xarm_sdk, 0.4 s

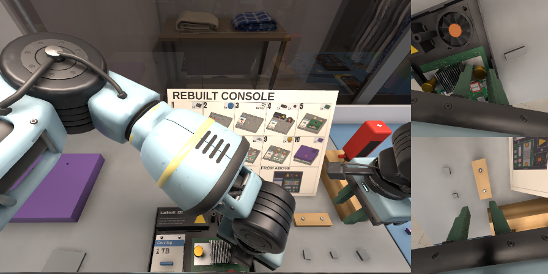R 320 -308 113, 0 0 -100, 100 2 0, 34. L 254 -80 54, 0 0 -100, -50 -87 0, 25. Base. Head 0 48. Camera 162 0 522, 68 0 -74, 0 -100 0
right.set_servo_cartesian([319.8, -308.0, 112.7, 179.7, 0.1, 91.1])
right.set_gripper_position(261)
left.set_servo_cartesian([254.3, -80.1, 54.1, 179.9, 0.1, -29.7])
left.set_gripper_position(197)
base.move(0.0, 0.0, 0.0)
head.move(0.0, 47.5)

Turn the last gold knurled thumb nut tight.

right.set_servo_cartesian([319.6, -308.1, 111.9, 179.8, 0.1, 91.1])
left.set_servo_cartesian([253.6, -80.7, 53.5, 179.8, 0.2, 24.3])
